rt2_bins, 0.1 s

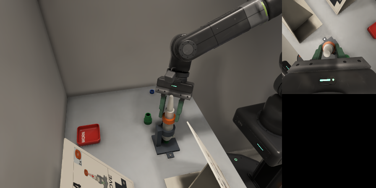R 537 -27 149, 25 34 -91, 81 -59 0, 43. Camera 752 417 652, -20 -74 -65, -97 26 0

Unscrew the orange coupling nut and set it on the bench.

0 128 128 128 128 128 166 179
